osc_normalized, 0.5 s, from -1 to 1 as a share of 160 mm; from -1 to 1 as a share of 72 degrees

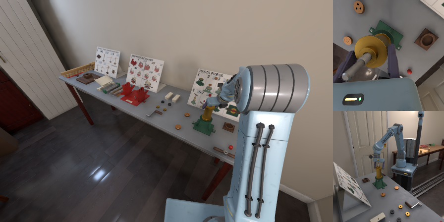R 626 -25 191, 45 13 -88, 30 -95 1, 67. Base. Camera 24 195 641, 75 9 -65, 12 -99 0

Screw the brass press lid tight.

[0.139, 0.121, 0.003, 0.002, 0.001, 0.757, -0.85, 0.000, 0.000, 0.000]
